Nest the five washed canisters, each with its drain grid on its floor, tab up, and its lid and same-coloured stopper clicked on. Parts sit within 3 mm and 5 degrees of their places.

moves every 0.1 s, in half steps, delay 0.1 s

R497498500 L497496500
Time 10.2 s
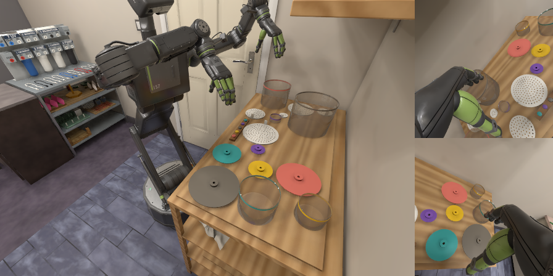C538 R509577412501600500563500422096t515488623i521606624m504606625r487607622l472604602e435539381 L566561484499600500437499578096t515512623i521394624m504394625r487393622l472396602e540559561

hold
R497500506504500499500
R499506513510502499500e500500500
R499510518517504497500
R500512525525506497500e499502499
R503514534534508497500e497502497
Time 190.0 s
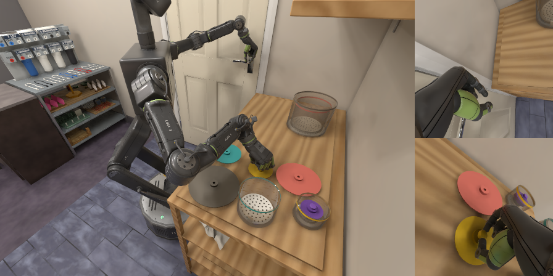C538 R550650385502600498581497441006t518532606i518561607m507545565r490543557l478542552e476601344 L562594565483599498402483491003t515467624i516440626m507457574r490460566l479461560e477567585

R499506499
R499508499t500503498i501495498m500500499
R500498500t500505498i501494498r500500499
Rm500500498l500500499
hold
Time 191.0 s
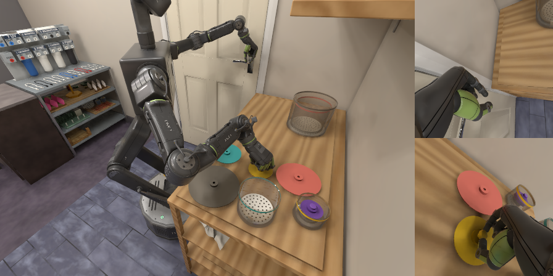C538 R550650385503600498581497441005t517532606i518561608m507545563r490543556l478541551e476601344 L562594565483598498402483491003t515467624i516440626m507457574r490460566l479461560e477567585

R497504500r500500501l501500501
Rt501503499i501495498
Rt501504498i501494497r499500500
Rt501505498i501493497m500500499l500500499
Rt501506498i501492497r500500499
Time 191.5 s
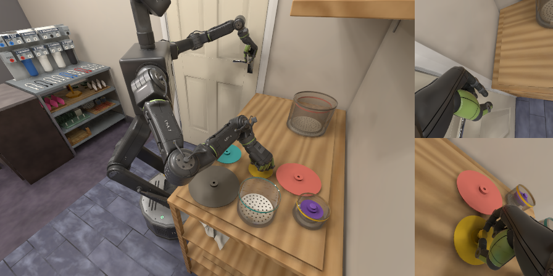C538 R550650385503600498581496441005t518532606i518561607m507545564r490543557l479541552e476601344 L562594565483599498402483491003t515467624i516440626m507457574r490460566l479461560e477567585

hold
hold
R500506500t501507497
R500508500
R499498499500500500500
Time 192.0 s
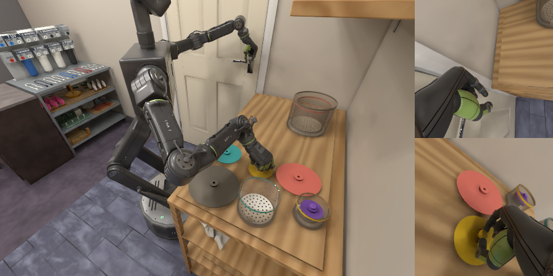C538 R550650384503600498581496441005t518532606i518560607m507545563r490543556l478541551e476601344 L562594565483599498402483491003t515467624i516440626m507457574r490460566l479461560e477567585

R499496501
hold
hold
hold
hold
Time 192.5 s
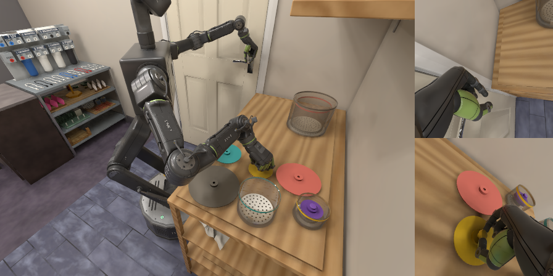C538 R550650385503600497581496441005t518533606i518561608m507545563r490543556l478541551e476601344 L562594565483598498402483491003t515467624i516440626m507457574r490460566l479461560e477567585

hold
R499498501501500501500
R499496501
R500494500t500505498
R501496501t500502499i501495497r500501499
R499500501t500501499i501496498
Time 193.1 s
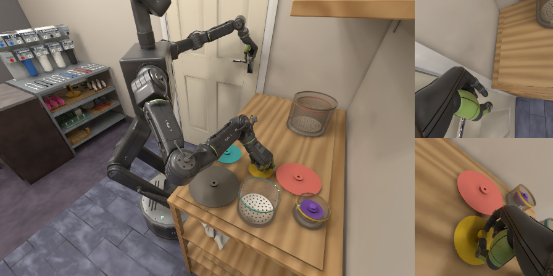C538 R550650385502600498581497441005t518532606i518561608m507545563r490543556l478541551e476601344 L562594565483599498402483491003t515467624i516440626m507457574r490460566l479461560e477567585

R497504500m500500501r500500501l500500501
R499508499
R499498499t500502499i501495498
Rt500503499i501494498
R500498500r500500499
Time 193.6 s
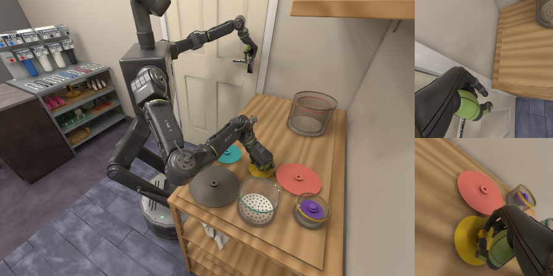C538 R550650385502600498581497441005t518532606i518561607m507545564r490543557l478541552e476601344 L561594565483599498402483491003t515467624i516440626m507457574r490460566l479461560e477567585

Rm500500499l500500499
hold
hold
hold
Rt500502499i500496498m500500501
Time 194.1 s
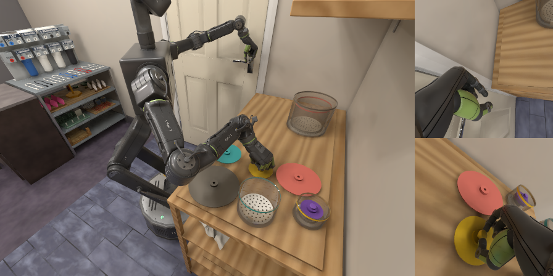C538 R550650385502600498581497441005t518532606i518561608m507545563r490543556l478541551e476601344 L562594565483599498402483491003t515467624i516440626m507457574r490460566l479461560e477567585

R499496499r499500501l501500501
R497494497
R497494494m500500501r500500501
R497500494
R497504497
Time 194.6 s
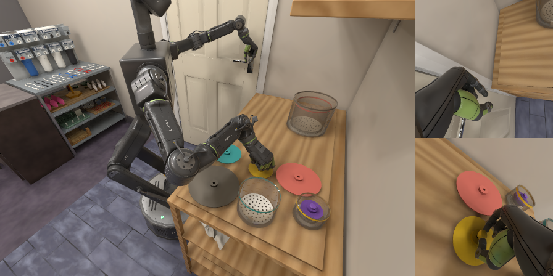C538 R550649384502600498581497441006t518532606i518561608m507545564r490543557l478541552e476601344 L562594565483598498402483491003t515467624i516440626m507457574r490460566l479461560e477567585

R497506500
R497508500
R499510499
R499508499
R497498500t500503499i501495498
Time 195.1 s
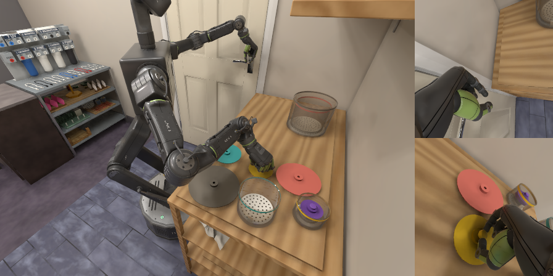C538 R550651384502600498581497441006t518532606i518561607m507545564r490543557l478541552e475601344 L562594565483599498402483491003t515467624i516440626m507457574r490460566l479461560e477567585

R499496499m500500499
Rr500500499
Rl500500499
Rm500500499
hold
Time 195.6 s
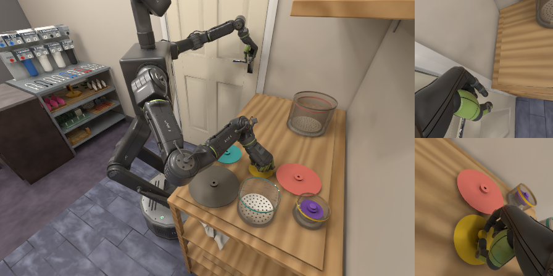C538 R550651384502600498581497441006t518532607i518561607m507545563r490543557l478541551e476601344 L562594565483598498402483491003t515467624i516440626m507457574r490460566l479461560e477567585

Ri500496498
Rt500501500i500499500
Rt500499500i500501500m500500501
Rt500496500i500503500
Rt500495500i500504500
hold
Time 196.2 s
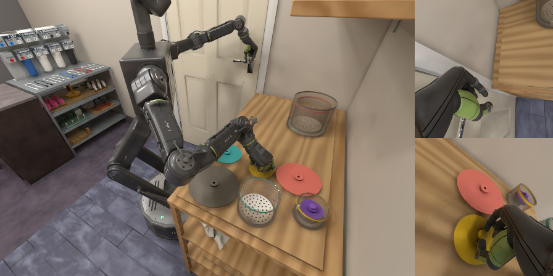C538 R550651384502600498581497441009t518529607i518563608m507545564r490543556l478541551e476601344 L562594565483599498402483491003t515467624i516440626m507457574r490460566l479461560e477567585

Rt500499500i500503500m500499504r500500503l501498502
Rm500499507r500499504l501498505
Rm500499507l500499504
R497492500m500500506r500497504l500500503
R497486500i499500500r500498504
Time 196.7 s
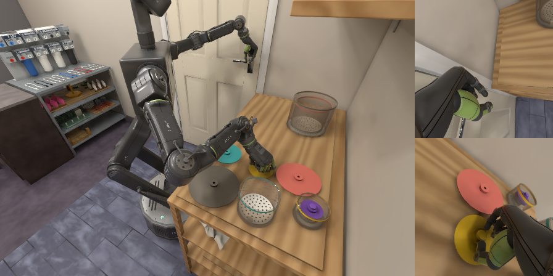C538 R550651384502600498581497441013t518527607i518566608m507543571r490542560l478539555e475601344 L562594565483599498402483491003t515467624i516440626m507457574r490460566l479461560e477567585

R499482499m500500502l500500502
R500482500m500500501r500500502
R499486501r500500502l500500502
hold
Rl501500502
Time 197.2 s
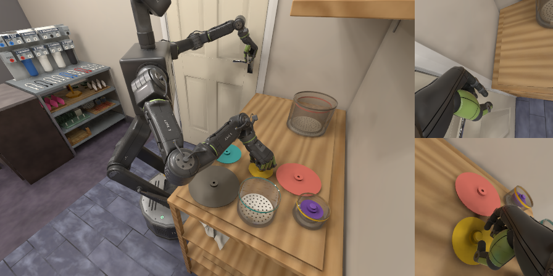C538 R550647384502600498581497441013t518527607i517566608m507543574r490540565l478539558e476600344 L562594565483599498402483491003t515467624i516440626m507457574r490460566l479461560e477567585

Rr500501501
Rt500505500i501495500
R500498500
R501498501i501495500
R503498503t500502500i500495500
R501500501i500495500
R500502500t500502500i501495500
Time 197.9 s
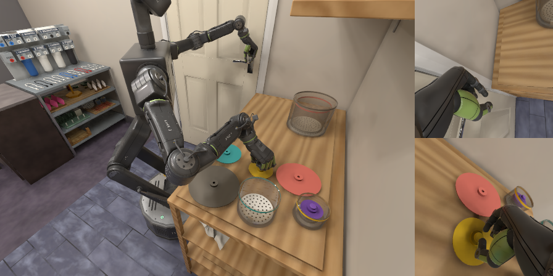C538 R550647385502600498581497441005t518532607i518560608m507543574r490540566l479540559e476600344 L562594565483599498402483491003t515467624i516440626m507457574r490460566l479461560e477567585

R500504500t500503500i501495500
R497506500t500504500i501495500
R497508500i500495500
R499514499t500503500
R499524499t500503500
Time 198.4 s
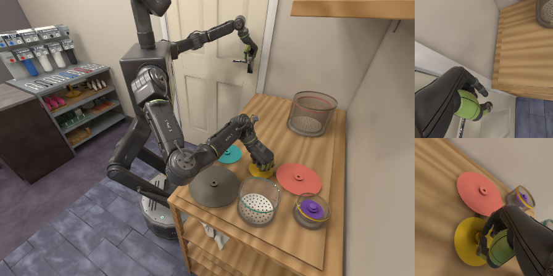C538 R551649385502600498581497441000t518536607i519553608m507543574r490540566l479540559e476601345 L562594565483599498402483491003t515467624i516440626m507457574r490460566l479461560e477567585

R497536500
R494544500t500502501
R494544500
R494542500
R496534499
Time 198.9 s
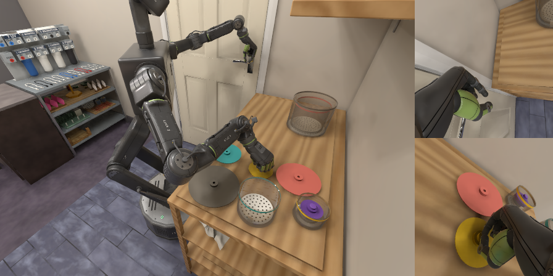C538 R551650385505600498580495441000t517539604i520551605m507544574r490540566l479540559e476602345 L561593565483599498402483491003t515467624i516440626m507457574r490460566l479461560e477567585

R496524499
R496514499
R494506500t501499501i500501501
R494506500t501503499i500497499m500500498r500500497l500500498
Rt501507497i501493497m500500497
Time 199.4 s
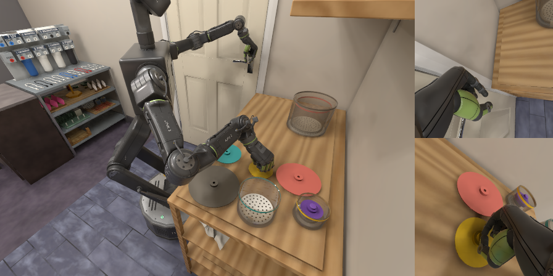C538 R551650385503600498581497441000t517540605i520551606m507544574r490540566l479540559e476602345 L562594565483599498402483491003t515467624i516440626m507457574r490460566l479461560e477567585

Rm500500497r500500497l501500497
Rm500500497r500500497
R497504500t501507497m500500497
R497500500t501501499i499499499m500500499r500500499
R497496500t500491501i497511501m500500503r500500502l500500502
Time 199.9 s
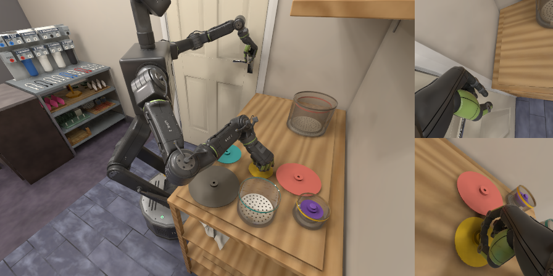C538 R551650385503600498581497441000t517540605i522549606m507544569r491540562l479540556e476602345 L562594565483599498402483491003t515467624i516440626m507457574r490460566l479461560e477567585

Rt500485502i496520502m500500505l500499502
Rt499484502i496520502l500499502
Rt499489501r499500502l500500502
hold
R499502499r500500502
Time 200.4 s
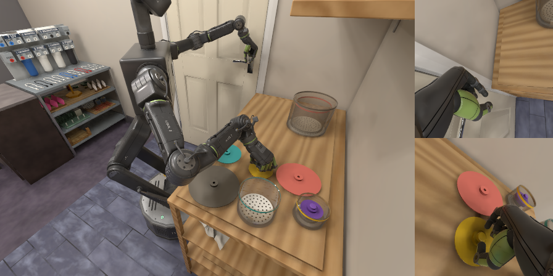C538 R551650385502600498581497441018t517524607i517571608m507544574r490540564l479539558e476602345 L562594565483599498402483491003t515467624i516440626m507457574r490460566l479461560e477567585

R499506499
R497512500
R499514501
R499514501
R497512500
